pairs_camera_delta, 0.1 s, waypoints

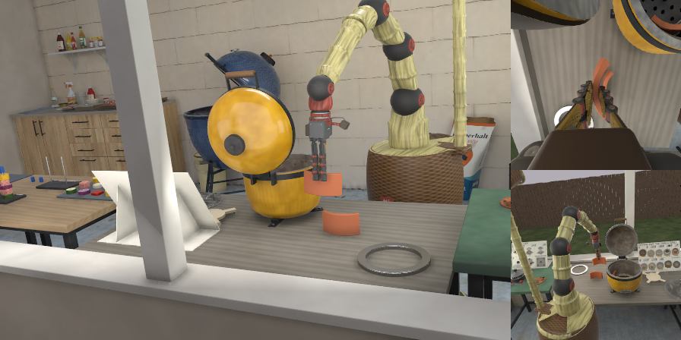R 214 14 1674, 4 97 23, 43 -22 88, 13. Base. Camera 671, -11 -96 -25

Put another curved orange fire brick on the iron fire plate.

position x=-13 y=-53 z=+24 rotation rx=+0.2 ry=-3.3 rz=+0.4 grip=-13 | base forward=+0 left=+1 turn_left=+0.0
